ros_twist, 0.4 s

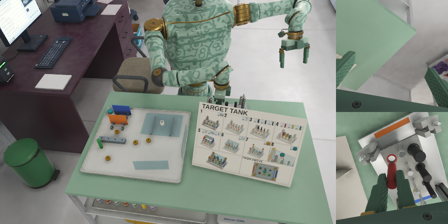R 496 -18 124, 0 0 -100, -90 44 0, 15. L 428 378 231, 38 0 -92, 0 100 0, 110. Base. Camera 1342 -380 1056, -68 9 -73, 21 97 -8

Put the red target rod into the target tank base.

right_twist: {linear: {x: 0.002, y: -0.001, z: -0.055}, angular: {x: 0.00, y: 0.00, z: 0.00}}
right_gripper: {position: 0.000}
left_twist: {linear: {x: 0.000, y: 0.000, z: 0.000}, angular: {x: 0.00, y: 0.00, z: 0.00}}
left_gripper: {position: 0.110}
cmd_vel: {linear: {x: 0.000, y: 0.000}, angular: {z: 0.000}}
